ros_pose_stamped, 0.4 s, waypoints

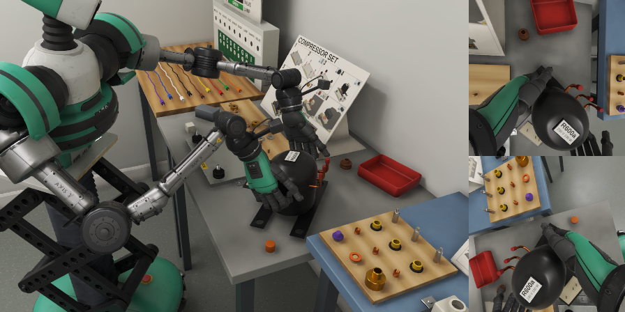R 601 22 911, 50 68 -53, 19 -68 -70, 0, tips 65 96 80, 23 80 105, 4 90 112, -14 84 107, -31 68 91. L 616 118 906, 2 -82 -57, -45 -52 73, 0, tips 64 -96 80, 23 -81 105, 5 -89 111, -14 -81 106, -31 -69 91. Base. Camera 667 -755 1485, -21 81 -55, 97 25 -1
right_pose: {position: {x: 0.6008, y: 0.0218, z: 0.9108}, orientation: {x: -0.874, y: 0.017, z: -0.280, w: 0.397}}
right_gripper: {position: 0.0000}
right_thumb: {thumb_x: 0.0646, thumb_y: 0.0955, thumb_z: 0.0798}
right_index: {index_x: 0.0230, index_y: 0.0803, index_z: 0.1049}
right_middle: {middle_x: 0.0044, middle_y: 0.0903, middle_z: 0.1115}
right_ring: {ring_x: -0.0142, ring_y: 0.0843, ring_z: 0.1067}
right_little: {little_x: -0.0314, little_y: 0.0684, little_z: 0.0909}
left_pose: {position: {x: 0.6156, y: 0.1176, z: 0.9062}, orientation: {x: 0.864, y: -0.201, z: 0.113, w: 0.447}}
left_gripper: {position: 0.0000}
left_thumb: {thumb_x: 0.0643, thumb_y: -0.0955, thumb_z: 0.0798}
left_index: {index_x: 0.0230, index_y: -0.0811, index_z: 0.1045}
left_middle: {middle_x: 0.0047, middle_y: -0.0886, middle_z: 0.1110}
left_ring: {ring_x: -0.0143, ring_y: -0.0811, ring_z: 0.1058}
left_little: {little_x: -0.0313, little_y: -0.0689, little_z: 0.0906}
base: {forward: 0.0000, left: 0.0000, turn_left: 0.000}

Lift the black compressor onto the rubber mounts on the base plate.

right_pose: {position: {x: 0.5950, y: 0.0214, z: 0.9108}, orientation: {x: -0.873, y: 0.015, z: -0.284, w: 0.397}}
right_thumb: {thumb_x: 0.0644, thumb_y: 0.0962, thumb_z: 0.0798}
right_index: {index_x: 0.0235, index_y: 0.0808, index_z: 0.1043}
right_middle: {middle_x: 0.0054, middle_y: 0.0624, middle_z: 0.1035}
right_ring: {ring_x: -0.0124, ring_y: 0.0598, ring_z: 0.0994}
right_little: {little_x: -0.0315, little_y: 0.0684, little_z: 0.0908}
left_pose: {position: {x: 0.6110, y: 0.1177, z: 0.9047}, orientation: {x: 0.863, y: -0.203, z: 0.117, w: 0.447}}
left_thumb: {thumb_x: 0.0644, thumb_y: -0.0961, thumb_z: 0.0800}
left_index: {index_x: 0.0231, index_y: -0.0790, index_z: 0.1047}
left_middle: {middle_x: 0.0056, middle_y: -0.0620, middle_z: 0.1010}
left_ring: {ring_x: -0.0127, ring_y: -0.0726, ring_z: 0.1069}
base: {forward: 0.0001, left: 0.0001, turn_left: 0.000}
